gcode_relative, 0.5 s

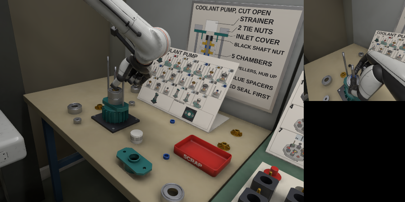R 533 -81 156, -29 51 -81, 87 49 -1, 3, tips 24 48 155, 25 82 157, 10 63 94, -14 59 84, -30 58 76. Base. Camera 46 -711 457, 68 61 -41, 69 -72 7

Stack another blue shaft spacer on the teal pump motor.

G91 G1 X0.1 Y-0.2 Z-12.1 A0.0 B0.0 C0.0 S0.0
M100 (thumb) -0.1 0.2 -0.6
M100 (index) -0.9 0.8 0.6
M100 (middle) 0.0 1.0 -3.2
M100 (ring) -0.1 1.2 -3.1
M100 (little) -0.7 0.8 -3.0
